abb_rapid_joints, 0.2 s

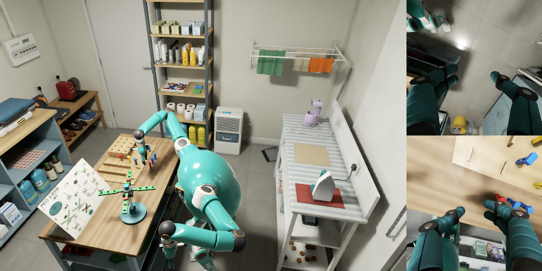R joints 105 112 -75 133 -71 87 -38, 337 -355 983, -1 -1 -100, -12 -99 1, 34, tips 0 -26 145, 12 25 147, -12 25 147. L joints 133 129 -93 123 -72 104 103, 295 465 1042, 1 1 -100, 16 99 1, 59, tips 0 39 145, 12 -37 146, -12 -37 146. Torso joints 424. Base. Camera 322 1119 2201, -23 -78 -58, -96 29 -2
T_ROB_R: MoveAbsJ [105.2,112.0,-74.6,132.6,-71.0,86.7,-38.4], vmax, fine, tool0;
T_ROB_R: g_MoveTo 33.6;
T_ROB_R: Set_thumb [0.0,-25.7,145.3];
T_ROB_R: Set_index [11.5,24.6,146.7];
T_ROB_R: Set_middle [-11.5,25.4,146.7];
T_ROB_L: MoveAbsJ [133.0,129.2,-92.8,123.1,-71.7,104.1,103.3], vmax, fine, tool0;
T_ROB_L: g_MoveTo 59.2;
T_ROB_L: Set_thumb [0.0,38.9,145.4];
T_ROB_L: Set_index [11.5,-37.5,146.3];
T_ROB_L: Set_middle [-11.5,-37.5,146.3];
Set_torso [424.4];
Set_base [0.0,0.0,0.0];

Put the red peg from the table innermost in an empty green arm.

T_ROB_R: MoveAbsJ [104.8,119.4,-82.4,132.2,-74.4,82.3,-59.7], vmax, fine, tool0;
T_ROB_R: Set_thumb [0.0,-25.8,145.3];
T_ROB_R: Set_index [11.5,24.5,146.7];
T_ROB_R: Set_middle [-11.5,25.1,146.9];
T_ROB_L: MoveAbsJ [133.2,129.2,-92.5,123.1,-71.6,104.4,103.4], vmax, fine, tool0;
T_ROB_L: g_MoveTo 59.7;
T_ROB_L: Set_thumb [0.0,39.1,145.5];
T_ROB_L: Set_index [11.5,-37.8,146.3];
T_ROB_L: Set_middle [-11.5,-37.8,146.3];
Set_torso [423.4];
Set_base [-0.1,0.0,0.0];
